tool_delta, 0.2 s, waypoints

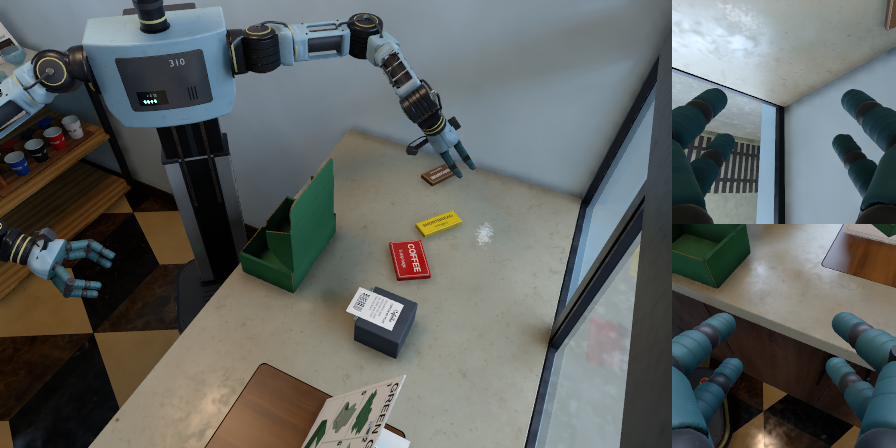R -507 831 626, 87 50 -3, -3 0 -100, 64, tips 19 -40 131, 19 40 131, -19 40 131, -19 -40 131. L 315 784 963, 58 81 13, -20 -1 98, 76, tips 18 46 131, 19 -46 131, -19 -45 131, -19 46 132. Base. Camera 1024, 0 73 68, 100 0 0

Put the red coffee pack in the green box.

R500500500500500500500t500500501i500500500m500501499r500500500 L508471494505500505499t500500500i500500500m500500500r500501500 B508493522
